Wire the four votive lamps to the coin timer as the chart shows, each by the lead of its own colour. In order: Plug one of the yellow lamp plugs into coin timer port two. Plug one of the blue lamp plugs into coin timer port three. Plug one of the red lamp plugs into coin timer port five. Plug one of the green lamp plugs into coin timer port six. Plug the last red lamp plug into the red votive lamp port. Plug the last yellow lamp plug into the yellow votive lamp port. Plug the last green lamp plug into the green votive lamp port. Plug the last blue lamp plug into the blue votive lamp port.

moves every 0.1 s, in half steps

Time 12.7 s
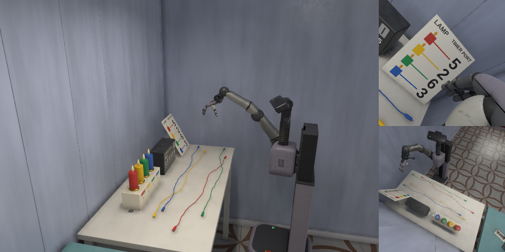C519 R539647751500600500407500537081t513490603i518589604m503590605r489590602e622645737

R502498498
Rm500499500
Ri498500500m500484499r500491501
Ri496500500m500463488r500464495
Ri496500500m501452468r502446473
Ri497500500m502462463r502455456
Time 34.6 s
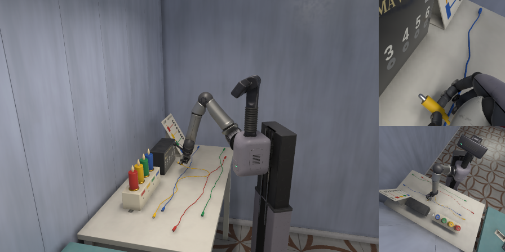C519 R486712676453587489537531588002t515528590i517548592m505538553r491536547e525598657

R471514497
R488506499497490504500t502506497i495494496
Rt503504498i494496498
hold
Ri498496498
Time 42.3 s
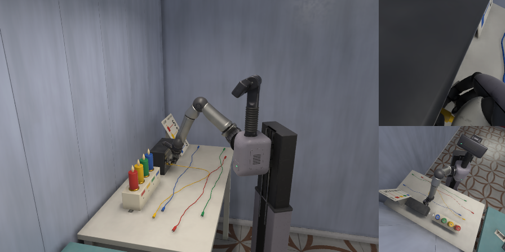C519 R467713679452586481529536589001t511529590i516548593m505538553r491536547e517604652

R502496499t500498500i500502500
Rt500496500i499503500
R504494500t500495501i499504500
R516478505t501493501i499507499m500499504r500499504
R531458513502502499500t502497500i499504499m500500505r500498505
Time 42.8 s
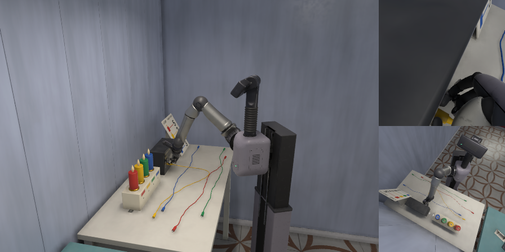C519 R468711680452586481529536589010t511523591i514555592m505537554r491535549e518603653

R550450533504508498500t502497500i499505499m500500505r500498506
R569454555505516497500t502498500m500500505r500499505
R582466581508526494500m500500504e541472519
R593476603512534492500t501499500m500499504
R593486621513540491500r500500501
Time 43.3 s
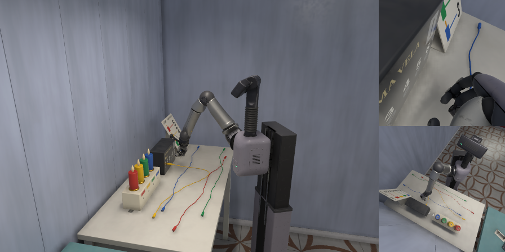C519 R482704695453588492542530585014t514521591i514558592m505537561r491534555e527596656

R590492631515544490500
R579498641515546490500
R570504646514546488500
R565506649514546488500
R563508650514546488500
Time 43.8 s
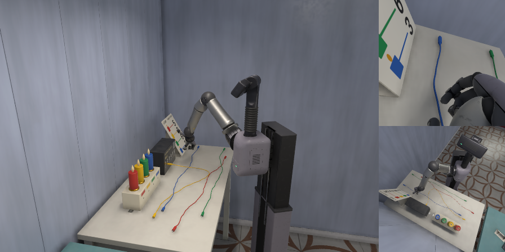C519 R498704724461591514569519570014t514521591i514558592m505536562r491534555e530599668

R561510651517546489500e494556568
R562514648517546489500e493566569
R561522646517546489500e492578572
R564530642515546490500e499590577
R564538638515544490500
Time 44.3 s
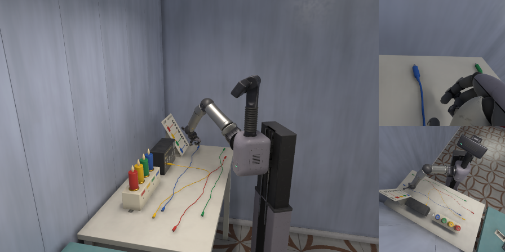C519 R511709755476591533589507546014t514521591i514558592m505536562r491534555e529612683

R563544627513540491500
R554542605512532494500
R544534581511526495500
R527520549
R516508523
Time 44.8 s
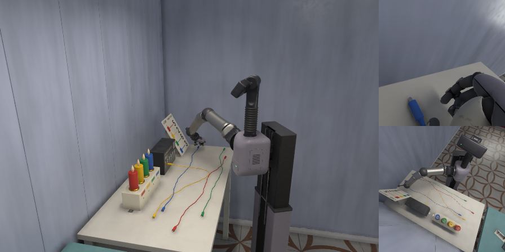C519 R520716773487589543596500528014t514521591i514558592m505536562r491534555e532631694

hold
R502498499
hold
hold
R488516513500508500500
R484530526500514500500
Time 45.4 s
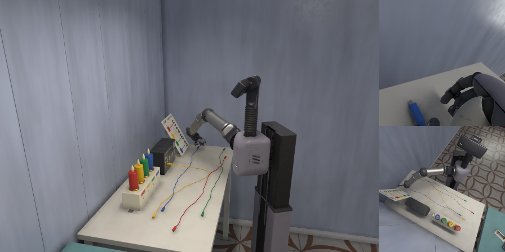C519 R520717774488589544596500527014t514521591i514558592m505536562r491534555e532633695

R487536531500516500500
R496532527500512500500
R500526513
R502524504
hold
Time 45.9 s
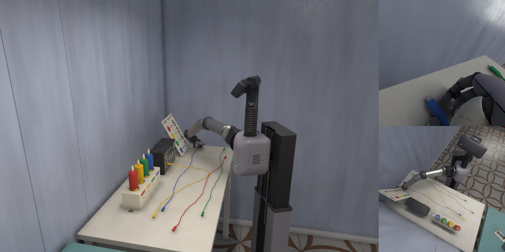C519 R518724779491589544598500520014t514521591i514558592m505536562r491534555e533648698

hold
R501502497
Rt500504500i500496500
R501500497t500505500i500495500
hold
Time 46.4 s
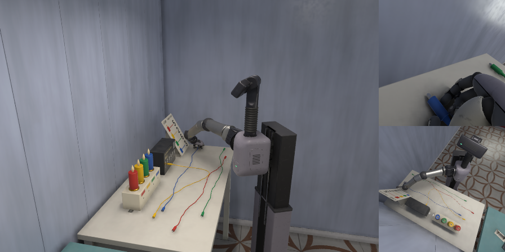C519 R518725779491589544598500520009t515524590i514555592m505536562r491534555e533649698

Ri501495500
Ri501495500
Rt500502500i501495500
Rt500502500i501495500
Rt500503499i500496498
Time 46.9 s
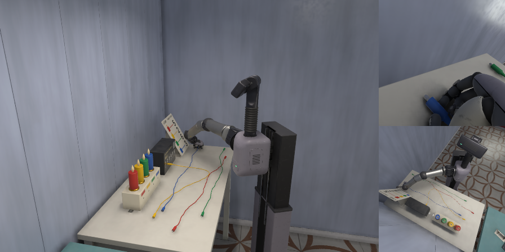C519 R518725779491589544598500520005t515525591i516550592m505536562r491534555e533649698

Rt501511494i502489493m500500498r500500498
Rt502519489i503483487m500500497
Rr500500497
Rt502514494i502486492m500500497
Rt502509498i501490496m500500497r500500498
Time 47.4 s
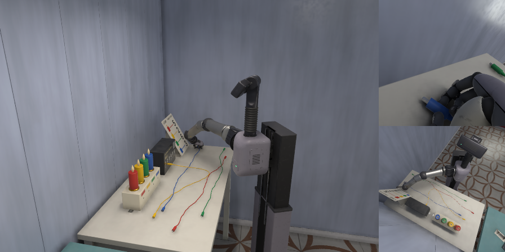C519 R519725779491589544598500520001t514529588i516548591m505536559r491534552e533649698

Rt502507498i501491496r500500498
Rm500500497r500500498
Rr500500498
hold
R501484497500498500500i501492495m500500498r500501498
R504460494499494503500t502506498i500493496e500450500
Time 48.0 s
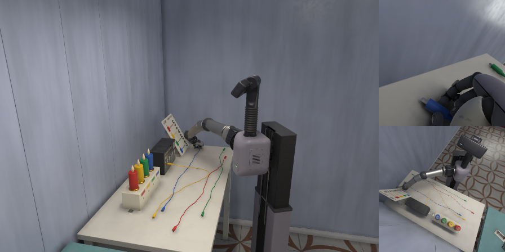C519 R518725779491589544598500520002t514528589i516548592m505536555r491534549e533649698

R502440481497488504500t502505498i500494496m500501498r500501498e502414495
R499428462496482505500t502504499i501494497
R492432432494476505500i501495497r500501499
R482444399492468506500t502506498i501494497e483366441
R474460370490462507500t501507497i501493496r500501499e475374425
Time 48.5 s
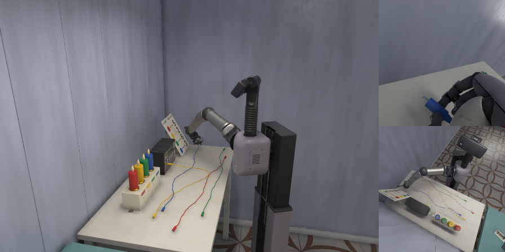C519 R516713770482590539594504533003t515527590i515548591m505537553r491536547e532627693

R466474351488458508500t502508496i502492495e471388414
R462484342488456508500t502509496i502491495
R460494339487454509500t502510496
R457498338487454509500i501490494
R457500338485452510500t501511496i501489494
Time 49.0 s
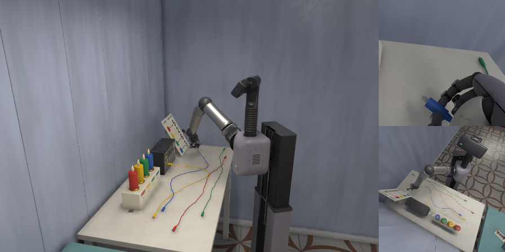C519 R508710743468591527581512557002t515528589i516548591m505537553r491536547e526608675

R455500339487452509500e457464381
R454500339487452509500e443482354
R454500339487454509500e424516308
R455502339486454507500e429544282
R455504341484454508500e453554295
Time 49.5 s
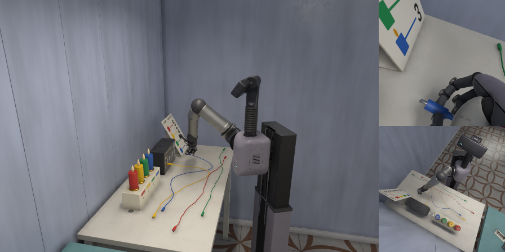C519 R497710708455589505555523580002t513528590i518547592m505537553r491536546e513606642

R450508350485452510500e482550334
R446514382487454509500t504510496
R443522428488460508500
R450522467492470506500t504509497i499490494
R466516491t504505498i498493496
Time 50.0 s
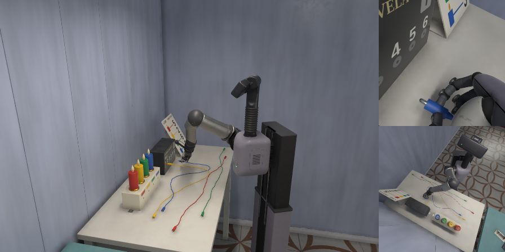C519 R486713686452586484528533590002t514528590i519547592m505537553r491536546e509615620

Rt503504499i498495497
hold
hold
Rt501506498i501495498
hold
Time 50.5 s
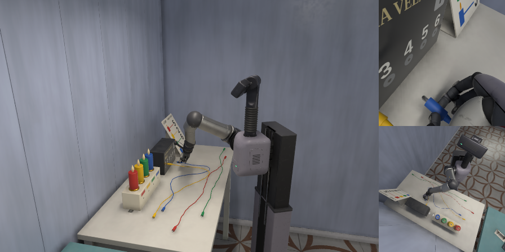C519 R484714686452586481525534591003t516527591i516548592m505537553r491536546e508616620

Rt501508496i501493496
Rt501509496
Ri501491495
hold
hold
R483498502500492504500
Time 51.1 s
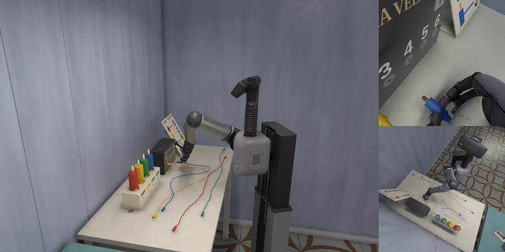C519 R484714686452586481525534591003t516527590i515548592m505537553r491536546e508616620

R465500507502484508500t501508497i501493496
R451500509502478513500t501507498
R447500511502476513500i501493497
R454500508503482510500
R467498506501488506500i501494497
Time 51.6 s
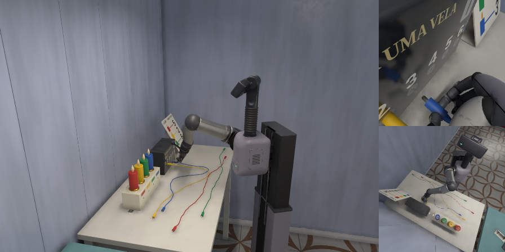C519 R476714687450583476511534593003t516527591i515548592m505537553r491536546e506621621

R477498503
R483498502501498502500
R486498503
R487498502t501506497
R489498501t501507497i501493496
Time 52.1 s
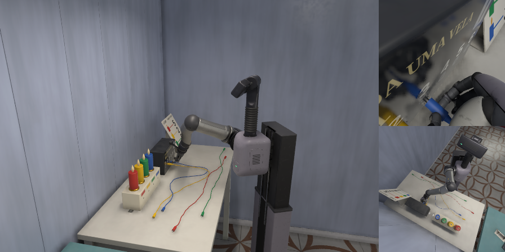C519 R472714688449582475508534594003t515527591i515548592m505537553r491536546e505622622

Rt502508496i502492495
Rt502510496i502491495
Rt502511495i502490494
Rt503512495i502489493
Rt503513494i502488492
